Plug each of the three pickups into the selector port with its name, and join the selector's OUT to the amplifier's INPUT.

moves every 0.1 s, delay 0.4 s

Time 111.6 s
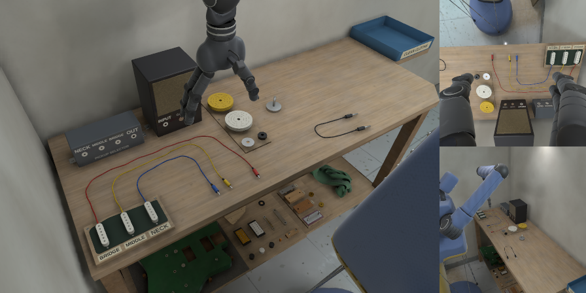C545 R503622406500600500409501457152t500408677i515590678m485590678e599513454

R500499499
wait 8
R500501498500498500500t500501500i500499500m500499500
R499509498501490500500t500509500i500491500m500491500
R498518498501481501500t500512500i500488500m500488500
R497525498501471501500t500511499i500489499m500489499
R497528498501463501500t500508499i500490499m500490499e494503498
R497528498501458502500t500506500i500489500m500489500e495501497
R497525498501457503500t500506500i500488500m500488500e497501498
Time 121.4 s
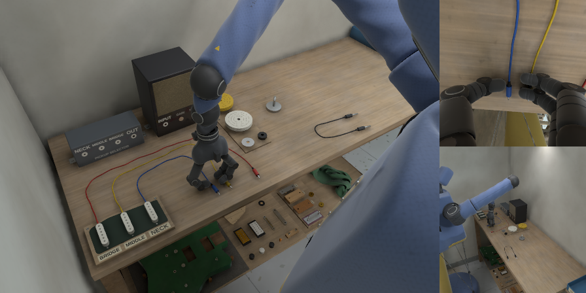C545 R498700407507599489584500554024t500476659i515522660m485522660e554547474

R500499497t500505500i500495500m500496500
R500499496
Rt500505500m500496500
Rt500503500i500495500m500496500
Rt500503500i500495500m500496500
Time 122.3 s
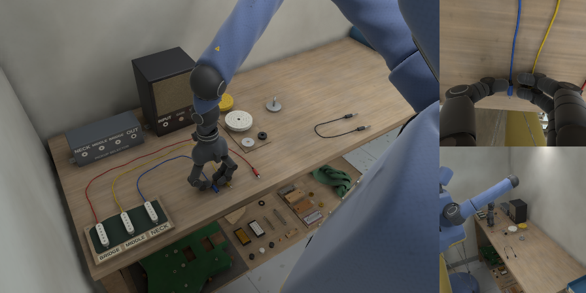C545 R498700406507599489584500554012t500482659i515516660m485517660e553547474

Rt500504499i500496500m500496500
Rt500500499i500500499m500499500
Rt500501498i500500499m500498498
Rt500502498i500500499
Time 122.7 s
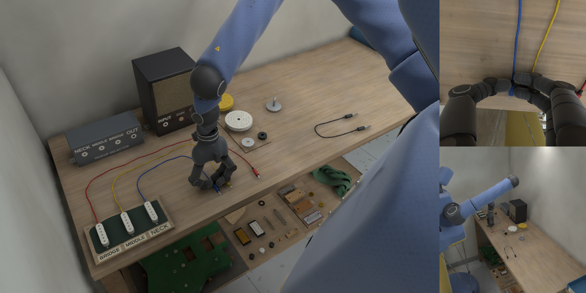C545 R498700406507599489584500554002t500486659i515510660m485512660e553547474

Rt500503499i500498500m500497499
hold
Rm500498500
R500497499
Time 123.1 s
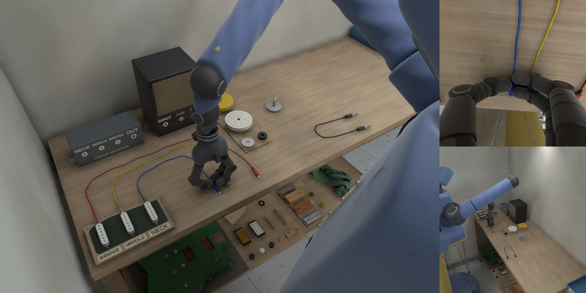C545 R498700406507599489584500554001t500487658i515508659m485511660e553547474

R500494499i500499499m500498499
R500491498t500502499
R501489498t500502499i500498499m500498499
R500486499t500502499
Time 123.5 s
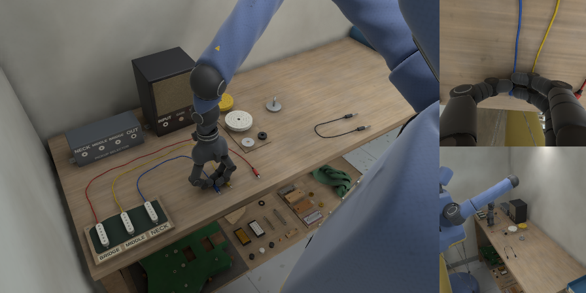C545 R498700406507599489584500554000t500489658i515507659m485510659e554547474

R500485499t500502499m500498499
R500489499t500502499i500498499m500498500
Rt500502499
hold
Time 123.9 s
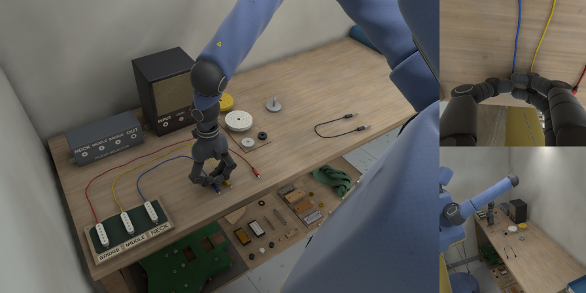C545 R498696406507599489584500554000t500491657i515506659m485508658e555545473

Rt500499501i500500501m500501501
hold
R500497498t500496501i500504501m500505501
R500496498t500490501i500512501m500511501
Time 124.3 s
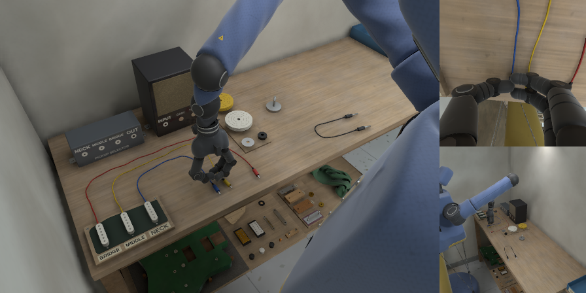C545 R498693406507599489584500554000t500492657i515505658m485507658e557542473

R500496499t500487502i500516501m500514501
Rt500489501
Ri500507500
hold
Rm500501500
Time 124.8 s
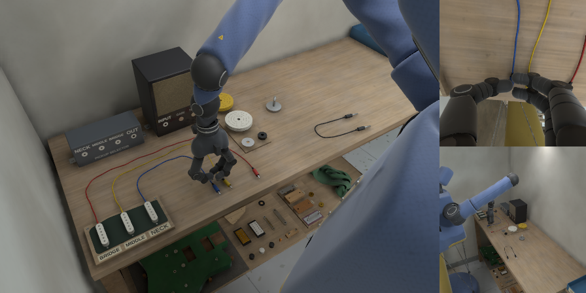C545 R498692406507599489584500554001t500487658i515509660m485512660e557542473

Ri500501500
R500500498
R501506500500501500500
R502512502500503500500e498509503
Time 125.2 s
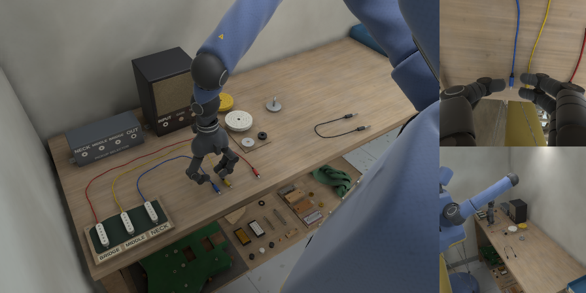C545 R498692406507599489584500554023t500476659i515522660m485522660e557541473

R502515502e497511504
R500514500
R500511499500501500500
R500508498
hold
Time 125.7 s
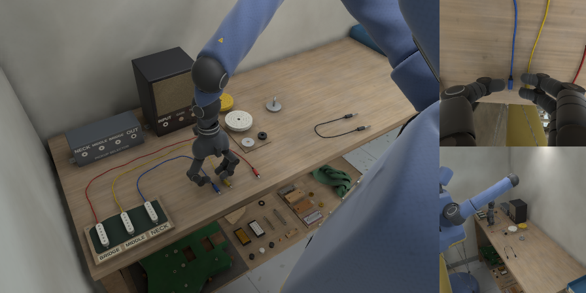C545 R498696407507599489586500552024t500476659i515523660m485522660e557543474

hold
hold
hold
Rm500501501
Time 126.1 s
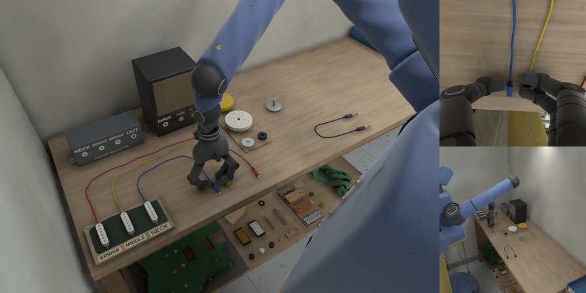C545 R498700407507599488586500551024t500476659i515523660m485522660e555547475

R501500498t500506500i500495500m500496501
R503501497
R503502496i500495500m500495500
Rt500503500i500495500m500496501
Rt500503500i500495500m500496501
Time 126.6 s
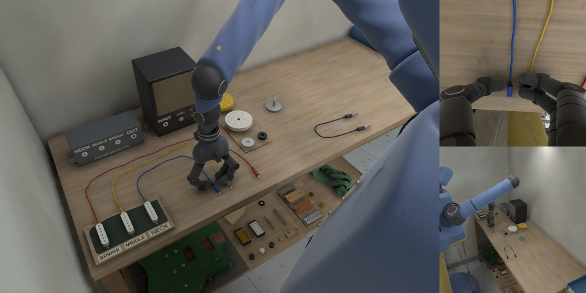C545 R498700407507599489586500551023t500476659i515522660m485521660e555547475

Rt500503500i500495500m500496501
Rt500504500i500495500m500496501
Rt500504500i500495500m500496501
Rt500500499i500495499m500501500
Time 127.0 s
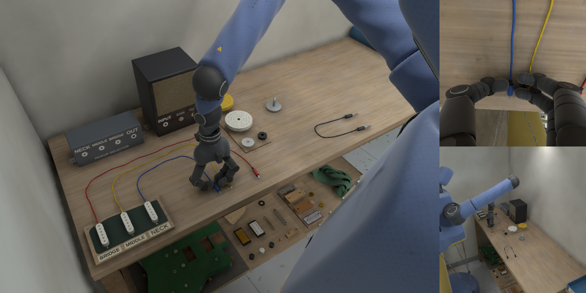C545 R499701406507599489586500551010t500482659i515516660m485514659e554548475

Ri500495500m500501500
Ri500495500
Rt500502499i500500499m500500501
Rt500504499i500500499m500498500
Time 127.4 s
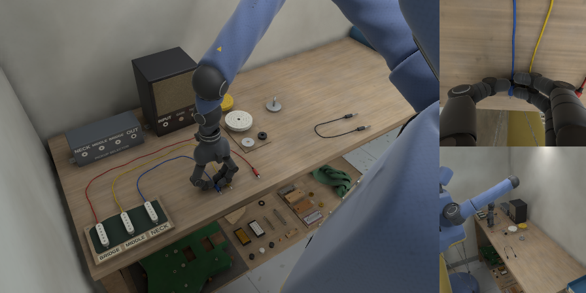C545 R499701406507599489586500551004t500484660i515510660m485511661e554548475

Rt500506497i500499498m500496499
Rt500506497i500498498
Rt500506497
R500499499
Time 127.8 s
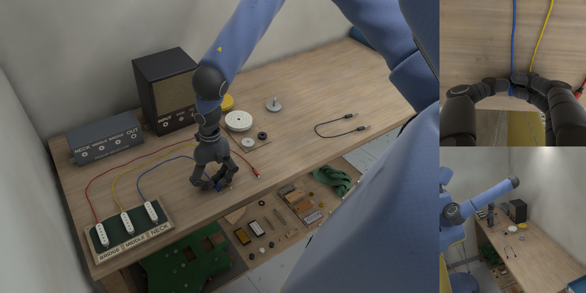C545 R499701406507599489586500551002t500484659i515507660m485511660e554548475

R500496499i500498499
R500493499
R500490499
R500487499t500503498i500499500m500496498
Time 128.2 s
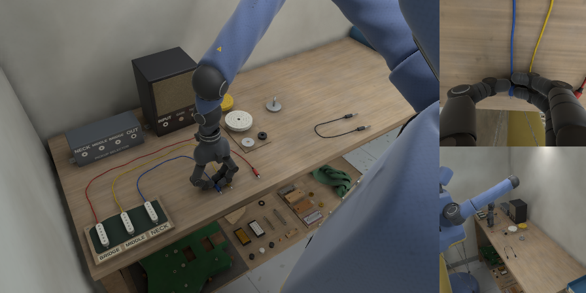C545 R499701406507599489586500551002t500485659i515507659m485512660e554548475

R500485499
R500487499
hold
hold
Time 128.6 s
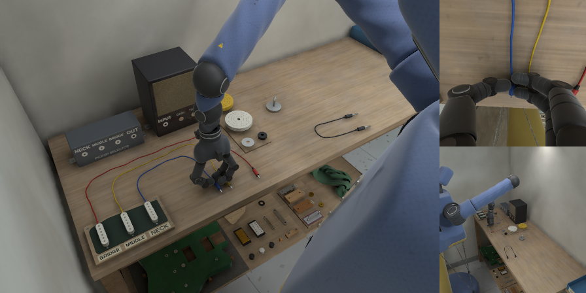C545 R499698406507599489586500551002t500485659i515507659m485512661e556546475

R500499498
hold
hold
hold
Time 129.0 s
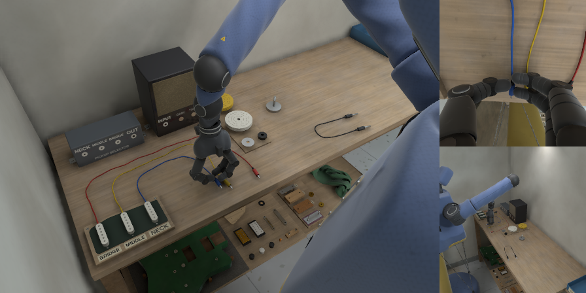C545 R499694406507599489586500551002t500485659i515507660m485512661e558543474

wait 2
R492490498500503500500
R482480497500508500500e500490494
R471474496500518500500e499490494
R463474495499528500500e498497497
R457477495499536500500e497505502
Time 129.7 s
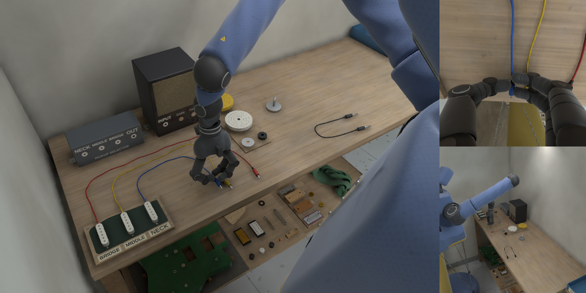C545 R499694406507599488586500550002t500485659i515507660m485512661e558543474

R456482495499542501500t500504498i500498499e494510502
R456487495499544501500e491513502
R458490494499545501500t500505498i500497499m500495498e488514500
R459493494499545502500t500505497m500495497e485515498
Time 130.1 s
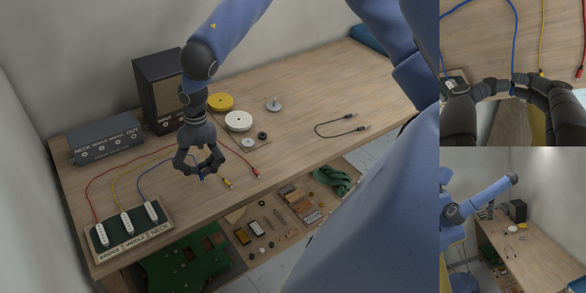C545 R488685405504599487596500528002t500485659i515507660m485512661e557540472

R460495494500545502500t500506497i500497498m500494497e482514496
R462497495500545502500e478514492
R462499494500545502500i500497498e474514488
R461501495501545501500e470514485
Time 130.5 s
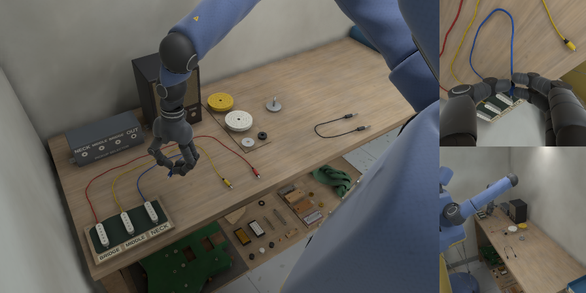C545 R467679403493599487591501458001t500486659i515507660m485512661e553544472

R460503493501545501500e466515481
R459504494501545502500e463516477
R458506495501545502500e461517473
R456508497501545501500e458519468
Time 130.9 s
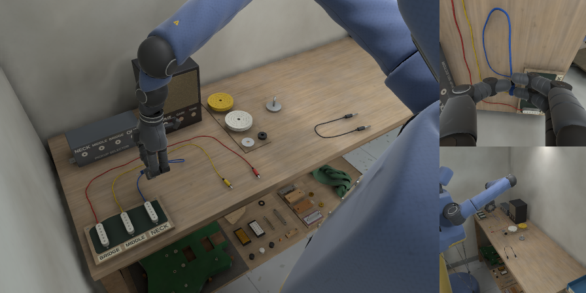C545 R450678401484599494547502412001t500486659i515506659m485512661e544549468

R454510499502544501500e456522463
R453512504502540501500e459525464
R455512509502534501500e464525466
R461512518502523501500e474522475
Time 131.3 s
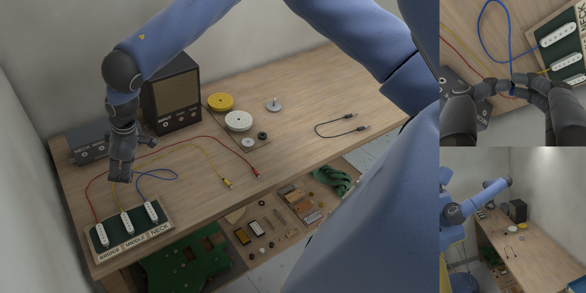C545 R435680400483598505491503400001t500486659i515506659m485512661e528555458

R467509524501513501500e483518484
R477506526501505501500
R485502522
R493500512
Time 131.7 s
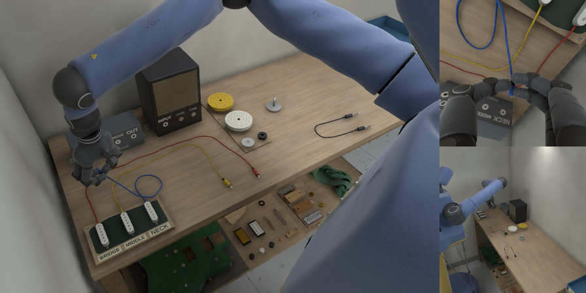C545 R413686403489598516434505425001t500486659i515506659m485512661e512564444

Rt500505497i500498499m500495497
Rt500503498i500499500m500496498
hold
R501499500
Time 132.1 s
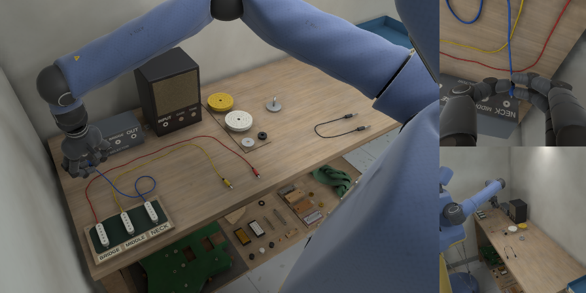C545 R404688413490598517429505430001t500486659i515506659m485512661e507569439

hold
R501499500
R501499500
hold
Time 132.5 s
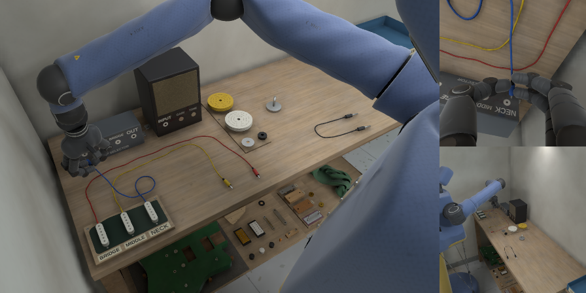C545 R404688413490598517429505430001t500485659i515507660m485512661e507569439

hold
hold
R499500499499506499500
R497501500499511499500
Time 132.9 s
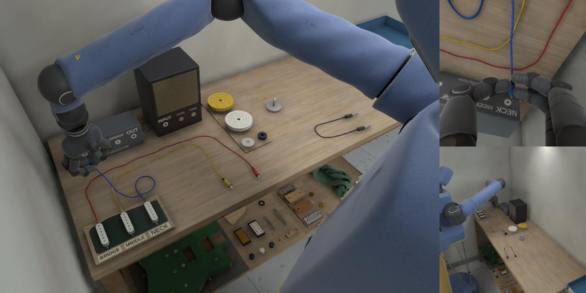C545 R404688414490598517429505430001t500485659i515507660m485512661e507569439

R495502500498513499500
R495501501498512499500e491502487
R496500502498512499500e490496484
R496499501499512499500e492501487
R496500502499509499500e493507491
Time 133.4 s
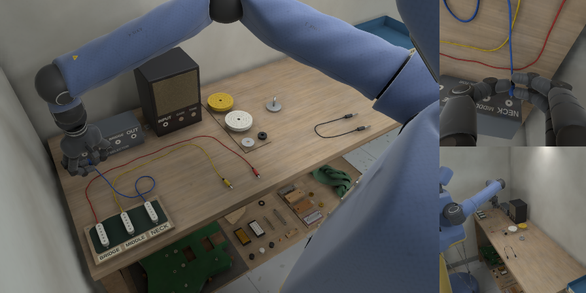C545 R403689414492598517424505435001t500485659i515507660m485512661e506571438

R495501504499505500500
R497500503
hold
R501498499
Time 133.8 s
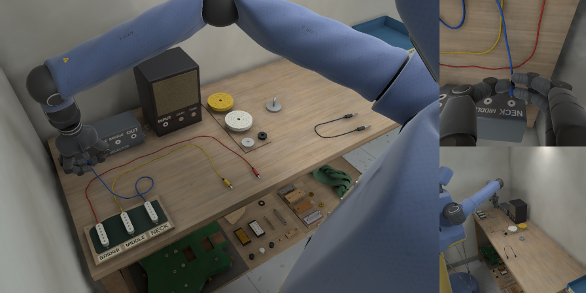C545 R401690415496599515415505448001t500485659i515507660m485512661e503571433

hold
hold
hold
R500499499
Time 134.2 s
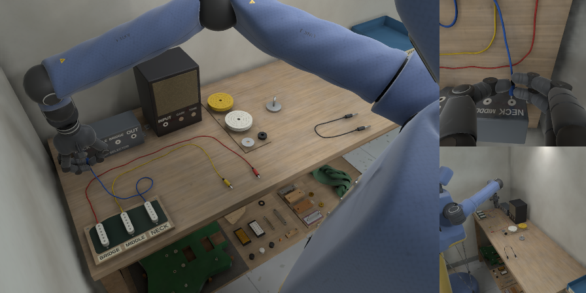C545 R400690416497599514411504454001t500485659i515507660m485512661e502572433

R500499498
hold
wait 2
R499499501
R498499503
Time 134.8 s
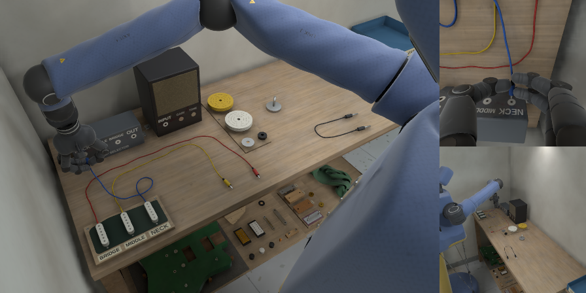C545 R400690416497599515411504454001t500485659i515507660m485512661e502572432

R498499503
R499498502
R499498502
R499499503
R498500503
